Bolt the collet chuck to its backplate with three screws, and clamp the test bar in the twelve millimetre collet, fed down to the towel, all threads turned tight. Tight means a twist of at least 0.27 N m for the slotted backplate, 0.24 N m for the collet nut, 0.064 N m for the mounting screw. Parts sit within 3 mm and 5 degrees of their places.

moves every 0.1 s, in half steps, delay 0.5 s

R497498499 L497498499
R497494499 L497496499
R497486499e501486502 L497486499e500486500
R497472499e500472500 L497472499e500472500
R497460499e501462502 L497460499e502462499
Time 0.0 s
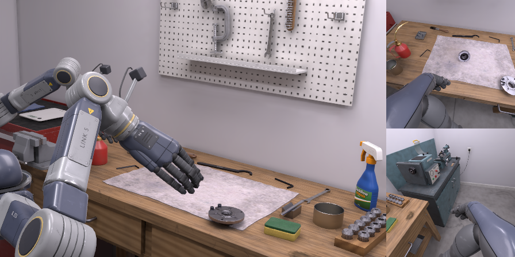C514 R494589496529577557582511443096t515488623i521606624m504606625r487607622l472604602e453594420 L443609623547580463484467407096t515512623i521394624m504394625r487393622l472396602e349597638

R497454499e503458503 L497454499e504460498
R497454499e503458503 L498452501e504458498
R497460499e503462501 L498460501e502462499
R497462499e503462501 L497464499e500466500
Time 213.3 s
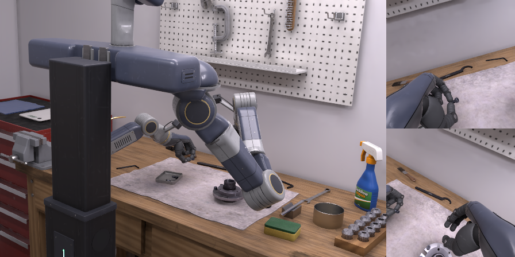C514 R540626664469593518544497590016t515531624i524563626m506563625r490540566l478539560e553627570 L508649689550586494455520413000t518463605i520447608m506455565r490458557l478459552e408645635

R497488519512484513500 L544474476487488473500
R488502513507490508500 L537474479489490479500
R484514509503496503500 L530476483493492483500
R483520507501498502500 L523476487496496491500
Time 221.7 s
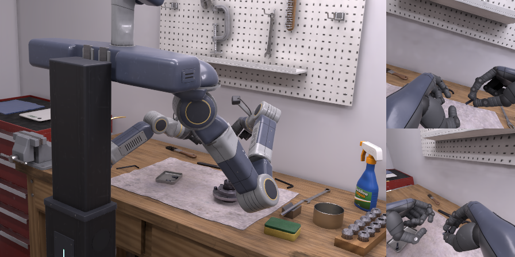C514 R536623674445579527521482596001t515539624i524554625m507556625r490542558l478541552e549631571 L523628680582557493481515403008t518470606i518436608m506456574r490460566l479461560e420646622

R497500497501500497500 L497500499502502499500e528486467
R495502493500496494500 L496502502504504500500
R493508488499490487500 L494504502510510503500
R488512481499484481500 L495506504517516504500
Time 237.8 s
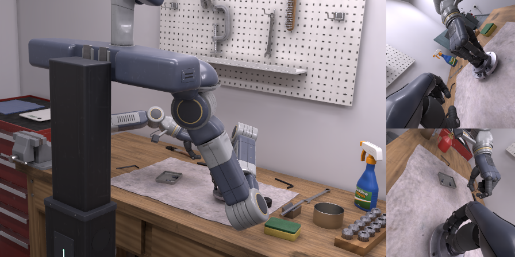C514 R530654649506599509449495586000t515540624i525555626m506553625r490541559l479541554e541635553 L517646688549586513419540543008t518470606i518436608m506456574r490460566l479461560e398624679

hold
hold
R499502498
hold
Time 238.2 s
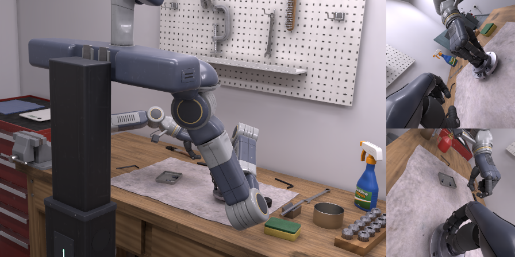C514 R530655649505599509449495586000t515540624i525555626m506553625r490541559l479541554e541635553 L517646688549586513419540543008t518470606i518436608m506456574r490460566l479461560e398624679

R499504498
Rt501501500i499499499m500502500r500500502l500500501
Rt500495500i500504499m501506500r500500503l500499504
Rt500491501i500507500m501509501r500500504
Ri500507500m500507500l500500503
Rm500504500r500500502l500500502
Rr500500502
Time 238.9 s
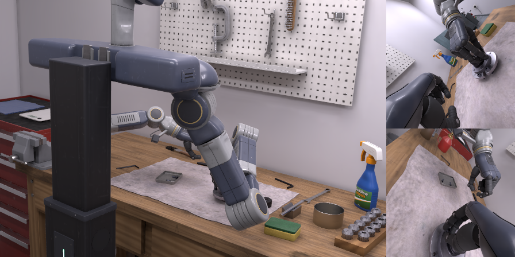C514 R530655649505600509449495586000t515540624i524555626m506553625r490541559l479541554e541635553 L517646688549586513419540543008t518470606i518436608m506456574r490460566l479461560e398624679

hold
Rr500499501
Rr500499501
hold
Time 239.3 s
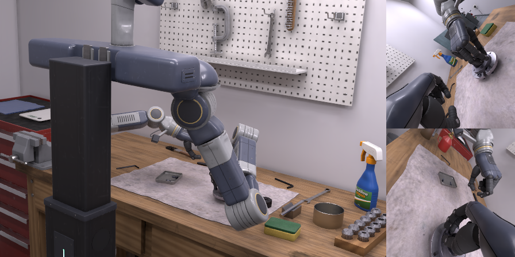C514 R530655649505600508449495586013t515533624i524561625m506562625r490541563l479540558e540635553 L517646688549586513419540543008t518470606i518436608m506456574r490460566l479461560e398624679

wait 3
R497498499
R497490499
R499478498
R499464498e527486508
R499456498e533482512
R499460498e529484514
R497468499
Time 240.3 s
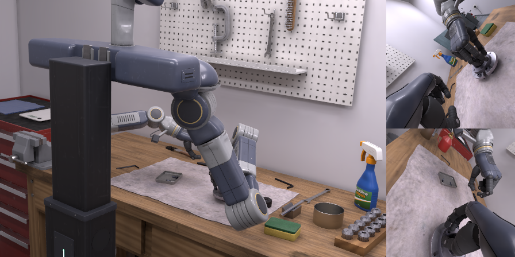C514 R530655649505600508449495586017t515531625i524563625m506563625r490540566l478540559e541635553 L517646688549586513419540543008t518470606i518436608m506456574r490460566l479461560e398624679

R499482498
hold
hold
hold
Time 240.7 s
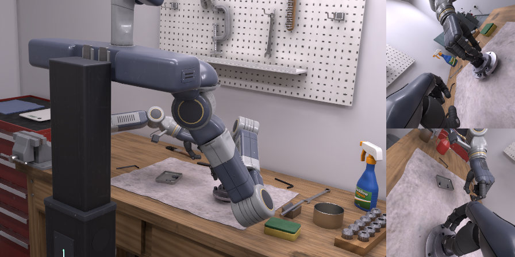C514 R530648649505599509449495586017t515531625i524563625m506563625r490540566l478540559e545632555 L517646688549586513419540543008t518470606i518436608m506456574r490460566l479461560e398624679

L499500498
Re492494497 Le500494496
Re486490493 Le501488493
R497502499e484486492 Le503486490
Re483484490 Le502486488
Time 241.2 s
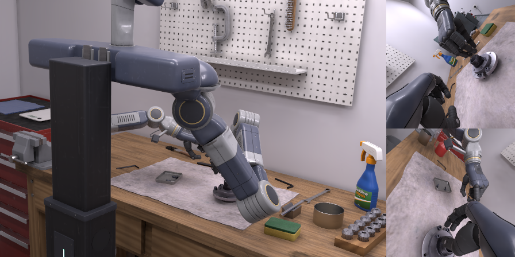C514 R530644649505600509449495586017t515531625i524563625m506563625r490540566l478540559e548631557 L517646688549586513419540543008t518470606i518436608m506456574r490460566l479461560e398624679

Re480480489 Le503480486
Re478476487 L499502498e503478486
Re476474488 Le504476483
Re476472488 Le504474483
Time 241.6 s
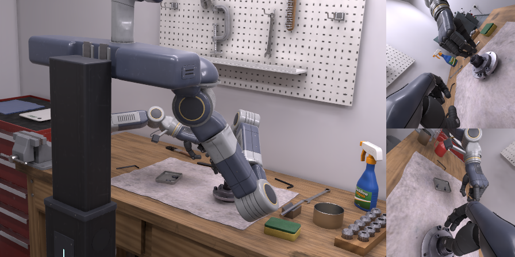C514 R530644649505600509449495586017t515531625i524563625m506563625r490540566l478540559e547630556 L517646688549586513419540543008t518470606i518436608m506456574r490460566l479461560e398622678

Re477470490 L497498499e505472485
Re479470491 Le507474484
Re481470490 Le507474484
R499498498e484470492 Le507476486
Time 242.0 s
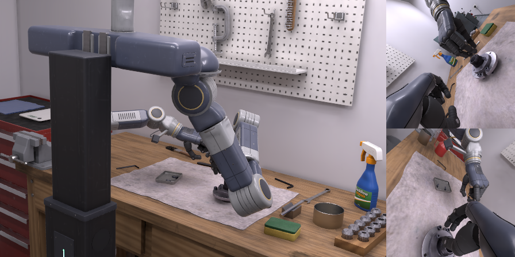C514 R530644649505600508449495586017t515531625i524563625m506563625r490540566l478540559e542625554 L517646688549586513419540543008t518470606i518436608m506456574r490460566l479461560e398618675

Re487474494 Le506478489
R499498498e490478496 Le508480493
Re492482497 L499498498e506484493
Le505488496
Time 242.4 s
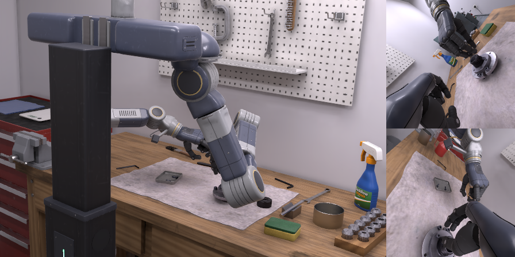C514 R530644649505600508449495586017t515531625i524563625m506563625r490540566l478540559e537619552 L517646688549586513419540543008t518470606i518436608m506456574r490460566l479461560e399612671

hold
hold
hold
hold
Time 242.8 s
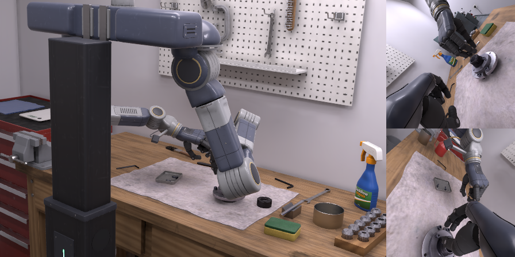C514 R530644649505600508449495586017t515531625i524563625m506563625r490540566l478540559e534613550 L517646688549586513419540543008t518470606i518436608m506456574r490460566l479461560e400607669

Rt502501500i500503501
Rt523506499i501515502m500510503r500499504l500499501
Rt543527487i503548495m500533505r499504528l500499510
Rt546545472i502563482m499562496r495541552l494515537
Rt525555459i501555475m498570480r493594533l484557540
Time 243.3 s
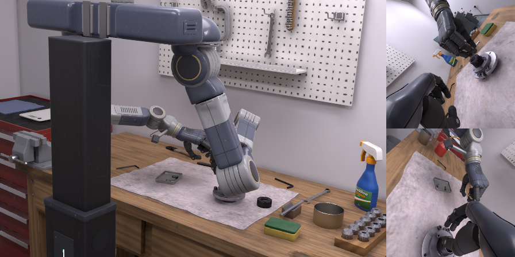C514 R530644649505600509449495586017t515531625i524563625m506563625r490540566l478540559e533611550 L517646688549586513419540543008t518470606i518436608m506456574r490460566l479461560e401606668

Rt499548461i500533477m498552474r494596500l480578515
Rt492528476m499526481r498555482l486563488
Rt492510492i499503497m499508492l496529484
Rt498495505i494484515m499486510r500496503l500508493
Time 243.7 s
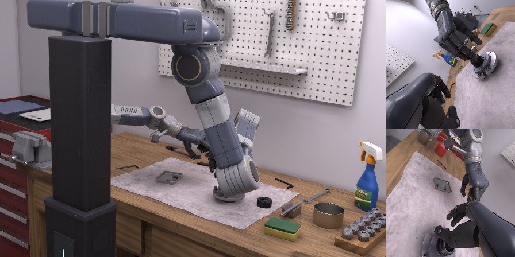C514 R530644649505600509449495586030t550547619i526597625m507587631r490540586l479538567e533611550 L517646688549586513419540543008t518470606i518436608m506456574r490460566l479461560e401606668

Rt494482513i490452528m499437521r502465517l502488509
Rt485469513i492423524m501403492r505418503l509448515
Rt472460504i496431510m502417457r506414467l516424489
Rt469461494i500459499m501460453r505445450l515439461
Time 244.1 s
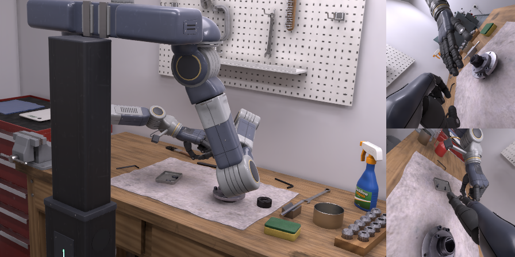C514 R530644649505600508449495586030t562601575i527641599m505651605r483639604l459617591e533611550 L517646688549586513419540543008t518470606i518436608m506456574r490460566l479461560e401606668

Rt480476493i501486498l513475460
Rt491489497i500497499l504497480
Rt496497497i500496499m500500497r500499494l500500494
R499502498498488501500t497498498i500496499r500500495
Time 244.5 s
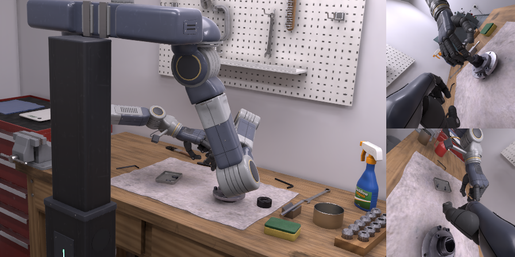C514 R530644649505600508449495586000t543571589i516567629m505552601r488556605l465564601e533611550 L517646688549586513419540543008t518470606i518436608m506456574r490460566l479461560e401606668

R499506498489456505500i501496499
R500508500483430507500t499499499 L499498498
R502508506489418505500
R502510504496410502500i500499500
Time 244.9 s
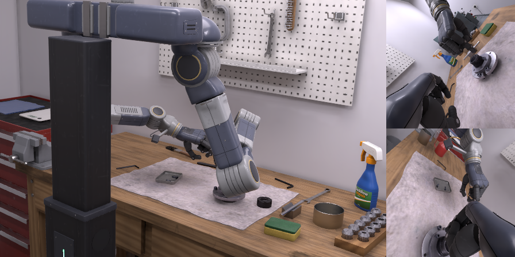C514 R530644649505599509449495586000t524546583i517552626m506544576r490540571l478539561e533611550 L517646688549586513419540543008t518470606i518436608m506456574r490460566l479461560e401606668

R496510502498404501500
R496510500500404500500e539446601
R496510502502404499500e524448601
R498512501500404500500e506456601
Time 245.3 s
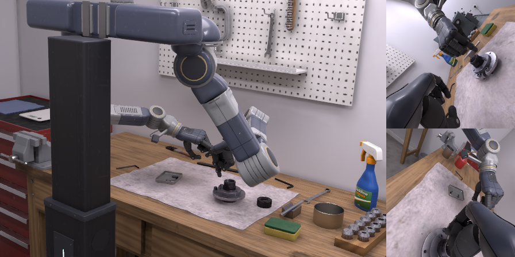C514 R530646649500600501421500561000t521545581i517548625m506544575r490540566l478539560e546605558 L517646688549586513419540543008t518470606i518436608m506456574r490460566l479461560e401606668

R498512501500404500500e494460597
R497512499500404500500e485462590
R497512499500404500500e477468581
R497510499500406500500e474474569
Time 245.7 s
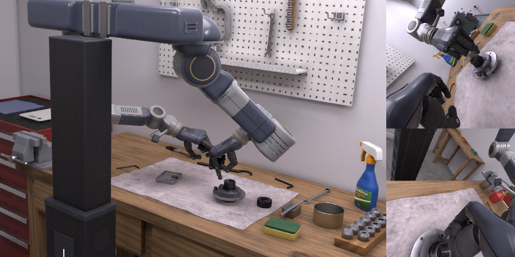C514 R530648650500600500400500493000t521545581i517548624m506544575r490540566l478539560e558594578 L517646688549586513419540543008t518470606i518436608m506456574r490460566l479461560e401606668

R497506499500436500500e481482544
R499502498500476500500
hold
hold
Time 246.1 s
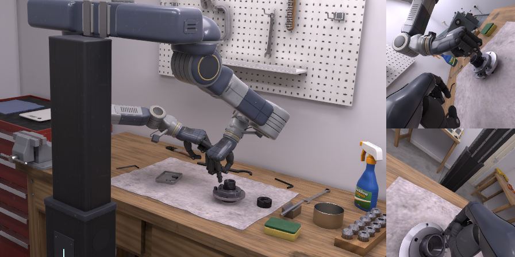C514 R529651650500600500431499427000t521545581i517548624m506544575r490540566l478539560e558585598 L517646688549586513419540543008t518470606i518436608m506456574r490460566l479461560e400606668

hold
hold
R501502497502500499500
R503506497
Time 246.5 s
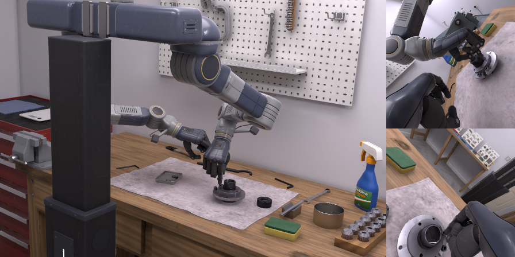C514 R529653651500600499463499407000t521545581i517548624m506544575r490540566l478539560e554581608 L517646688549586513419540543008t518470606i518436608m506456574r490460566l479461560e400606668

R500510496
R500510496
R499514498
R499518498
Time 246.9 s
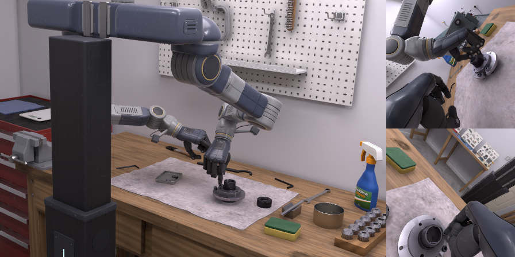C514 R529653651500600500463500407000t521545581i517548624m506544575r490540566l478539560e554581607 L517646688549586513419540543008t518470606i518436608m506456574r490460566l479461560e400606668

hold
Ri499503501
R503516501i499505502
hold
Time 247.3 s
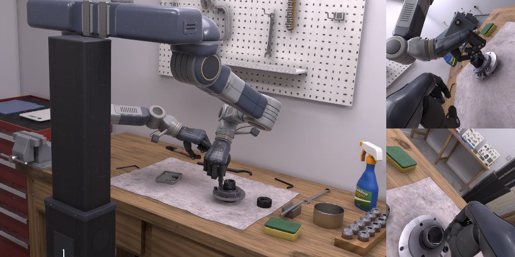C514 R530654650500600500463500407000t521545581i518546624m506544575r490540566l478539560e554582607 L517646688549586513419540543008t518470606i518436608m506456574r490460566l479461560e400606668

hold
R499516498i499506502
R498516496502508499500
R498516496502548499500i499507502
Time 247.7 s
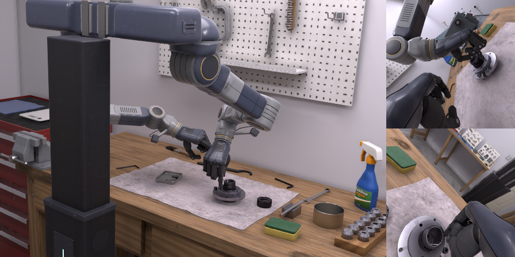C514 R529654650500600500463500407000t521544581i518544623m506544575r490540566l478539560e554582607 L517646688549586513419540543008t518470606i518436608m506456574r490460566l479461560e401606668

R497516499502592499500e515532442
R498516501501612502500e518540422
R500516500501616502500i498507502e511548405
R500516500500616500500e498552393
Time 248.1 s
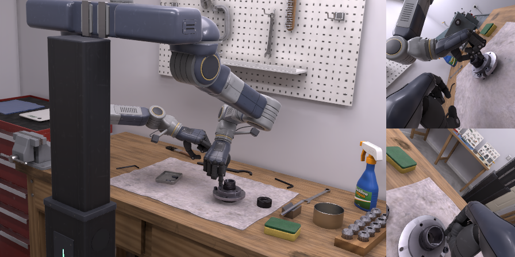C514 R529654650500600500463500407000t521544581i518545624m506544575r490540566l478539560e554582607 L517646688549586513419540543008t518470606i518436608m506456574r490460566l479461560e401606668

R500516500502616499500i498508503e482556386
R501516502502616499500i498509503e464560385
R503516501500614500500i498511503e444562389
R504516498500614500500i497515505e420562399
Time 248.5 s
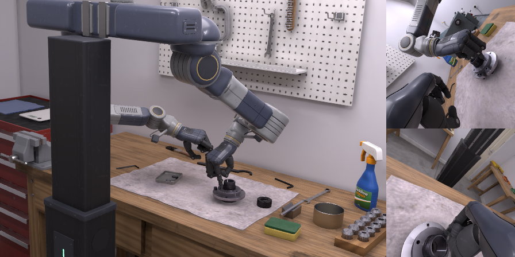C514 R529654650501600500413500451000t521544580i518544623m506544575r490540566l478539560e557587596 L517646688549586513419540543008t518470606i518436608m506456574r490460566l479461560e401606668

R504516498500614500500i497514504e395562411
R502516499500606500500i497517505e379558435
R502516499500598500500e371550458
R503516501499592498500i497515504e384534474
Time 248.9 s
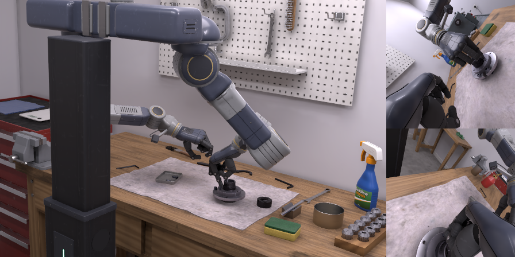C514 R529654651501600499407501535000t521544581i518541622m506544575r490540566l478539560e555598572 L517646688549586513419540543008t518470606i518436608m506456574r490460566l479461560e401606668

R504516500497590499500i497517505e419516481
R504516500497588499500i496519505e455506486
R504514498499586498500
R505514496499584498500i496520505e489506509
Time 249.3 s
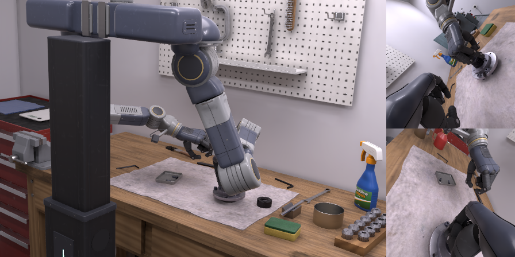C514 R530654650499600500462500593000t521544581i518543623m506544575r490540566l478539560e534611554 L517645688549586513419540543008t518470606i518436608m506456574r490460566l479461560e401606668

R505514496499586498500i496520505e492508527
R505514496497598499500i496522505e467514552
R507514495497610499500i497517505
R503514492497616499500i496522505
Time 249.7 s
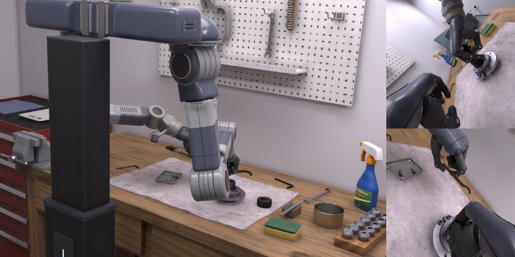C514 R530654651499600500528500596000t521544581i518543622m506544575r490540566l478539560e516616549 L517646688549586513419540543008t518470606i518436608m506456574r490460566l479461560e401606668

R503514492497606499500i497516505
R503514492497564499500i497515504e424486563
Ri497512504e482494520
Ri498510503
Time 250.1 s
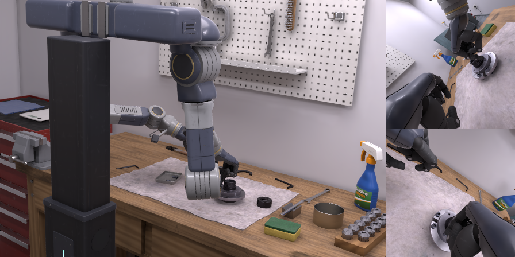C514 R530654651499600501583500555000t521544581i518546623m506544575r490540566l478539560e512618556 L517646688549586513419540543008t518470606i518436608m506456574r490460566l479461560e401606668

Ri498509503
R501510493497502499500i497513504
R495498493497502493500i497513504
R495488493497492486500i498511504
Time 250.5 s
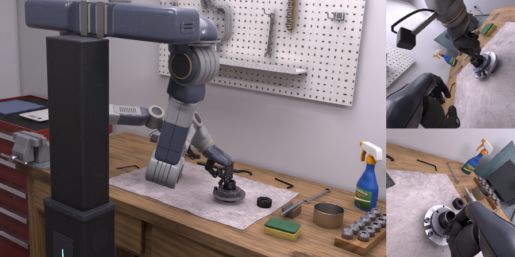C514 R530654650500600501600500498000t521544581i517547623m506544575r490540566l478539560e487617574 L517646689550586513419540543008t518470606i518436608m506456574r490460566l479461560e401606668

R501490493500460489500
R501496493501430497500i500498499
R504498494500416500500i500496499
R506498498500412500500i500496499
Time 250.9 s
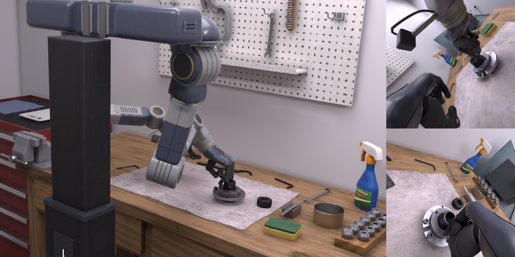C514 R530654650501600501600499497000t521544581i518546623m506544575r490540566l478539560e486617574 L517646688549586513419540543008t518470606i518436608m506456574r490460566l479461560e401606668

R502498499501412502500i501496499e654458433
R499500498501404502500i501496499
R497500497499396503500
R497498497499400503500
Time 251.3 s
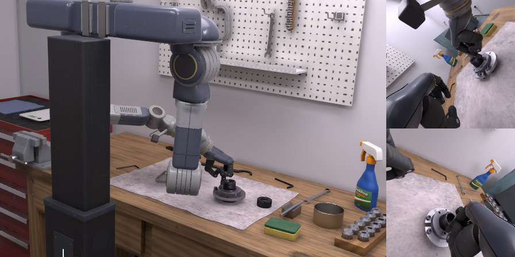C514 R530653649507600502594493533000t521544581i516553626m506544575r490540566l478539560e499619564 L517646688549586513419540543008t518470606i518436608m506456574r490460566l479461560e401606668

R499498498502412504500
R502498499503420503500
R503496501503442501500
R501496502501468502500
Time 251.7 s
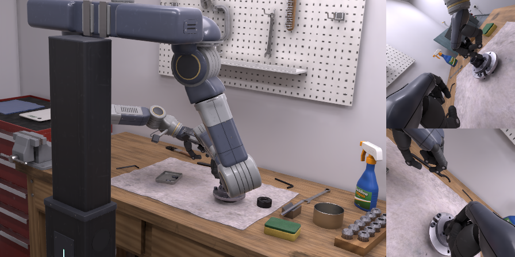C514 R531653650504600505550493586000t521544581i517549625m506544575r490540566l478539560e534610549 L517646688549586513419540543008t518470606i518436608m506456574r490460566l479461560e401606668

R497498499501480502500
R497498497501484502500
R497498497500484500500
R499500498500482500500
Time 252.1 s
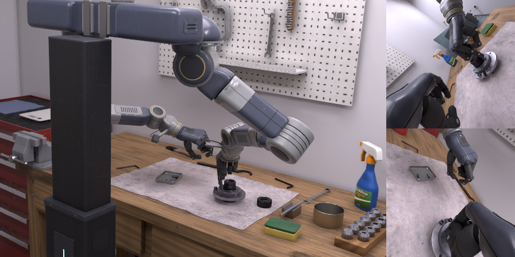C514 R531653650500600506485494599000t521544581i517548625m506544575r490540566l478539560e567581553 L518646688549586513419540543008t518470606i518436608m506456574r490460566l479461560e401606668

R500500500500482500500
R498500501500484500500
R497500499500484500500
R497500497500484500500
